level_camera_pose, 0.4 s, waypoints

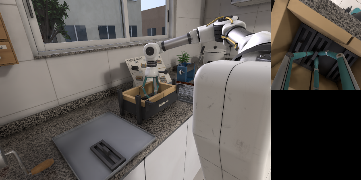R 81 365 798, -1 100 1, -71 0 -70, 18, tips 0 -17 199, 12 9 198, -12 9 198. Base. Camera 421, -2 35 94, 100 7 0
R520591449499600501429500430018t500500500i500500500m500500500 B500500500

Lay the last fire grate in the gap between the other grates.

R518572446499600501438500421028t500496501i506502501m494501501
